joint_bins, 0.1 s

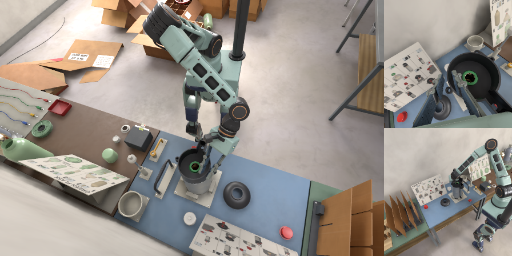R joints 25 44 64 118 83 -66 123, 572 103 305, 58 -28 -76, -48 -88 -4, 26. Torso joints 449. Base. Camera 809 174 1071, -47 -20 -86, -24 97 -9

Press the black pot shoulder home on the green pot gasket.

132 124 131 128 132 130 125 121 128 128 128 128
